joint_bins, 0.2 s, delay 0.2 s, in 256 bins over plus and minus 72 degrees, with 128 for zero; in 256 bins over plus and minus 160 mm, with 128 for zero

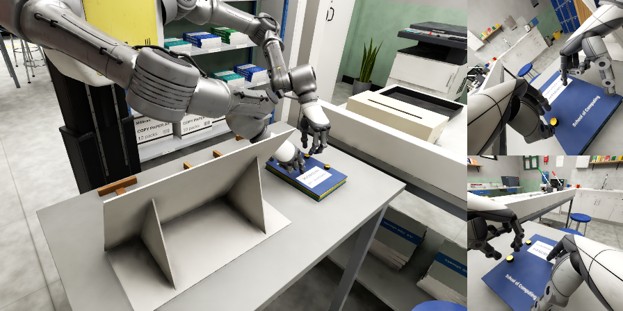R joints 79 13 -94 86 -152 51 -50, 562 206 47, -1 53 -85, 100 -2 -3, 64, tips 9 -7 133, 13 99 136, 7 47 81, -11 43 72. L joints 30 70 -57 116 41 -39 35, 585 313 63, 3 -2 -100, -87 49 -3, 27, tips 15 -29 135, 26 -72 135, 7 -73 135, -11 -43 71. Torso joints 826. Base. Camera 832 -529 565, -46 70 -55, 82 57 4

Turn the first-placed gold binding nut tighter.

131 131 130 135 130 133 129 178 128 128 128 130 132 127 128 128 128 128 128 128 129 135 129 132 134 130 127 107 128 130 127 128 125 128 128 125 127 128 128 128 128 128 128 128
